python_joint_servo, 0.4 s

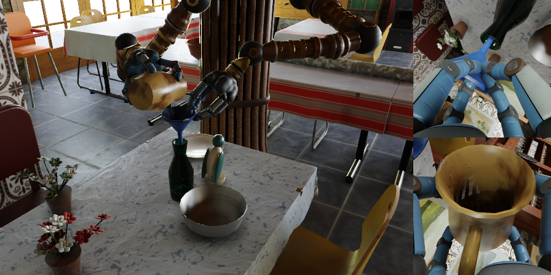R joints -65 -40 97 133 70 -54 7, 606 -465 453, 91 29 -29, 37 -30 88, 119, tips 0 -62 177, 63 6 178, 3 77 179, -77 -6 179. L joints 10 77 -97 106 -119 43 -158, 534 -341 322, 8 -71 -70, -10 69 -72, 9, tips 0 9 177, 11 -3 179, 0 -19 181, -12 -2 179. Torso joints 421. Camera 1661 -555 816, -87 20 -45, 22 98 0
right.servo_j([-1.127, -0.693, 1.694, 2.324, 1.224, -0.948, 0.124])
right.gripper.move(0.119)
right.move_thumb(0.000, -0.062, 0.177)
right.move_index(0.063, 0.006, 0.178)
right.move_middle(0.003, 0.077, 0.179)
right.move_ring(-0.077, -0.006, 0.179)
left.servo_j([0.175, 1.347, -1.693, 1.847, -2.075, 0.748, -2.764])
left.gripper.move(0.009)
left.move_thumb(0.000, 0.009, 0.177)
left.move_index(0.011, -0.003, 0.179)
left.move_middle(0.000, -0.019, 0.181)
left.move_ring(-0.012, -0.002, 0.179)
torso.move(0.421)

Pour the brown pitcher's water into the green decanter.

right.servo_j([-1.290, -0.818, 1.813, 2.184, 1.365, -1.068, 0.396])
right.gripper.move(0.105)
right.move_thumb(0.000, -0.030, 0.168)
right.move_index(0.009, 0.000, 0.157)
right.move_middle(0.000, 0.024, 0.165)
right.move_ring(-0.021, 0.000, 0.163)
left.servo_j([0.177, 1.347, -1.693, 1.849, -2.076, 0.747, -2.764])
left.gripper.move(0.000)
left.move_thumb(0.000, 0.008, 0.177)
left.move_index(0.007, -0.004, 0.177)
left.move_middle(0.000, -0.010, 0.177)
left.move_ring(-0.008, -0.004, 0.177)
